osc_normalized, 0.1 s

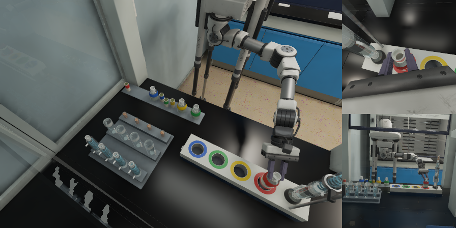R 828 491 176, 69 29 -66, 38 -93 -1, 29. Base. Camera 1169 265 862, -47 -32 -82, -51 86 -4

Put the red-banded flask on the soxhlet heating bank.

[0.003, -0.001, -0.060, 0.000, 0.000, 0.000, 0.57, 0.000, 0.000, 0.000]
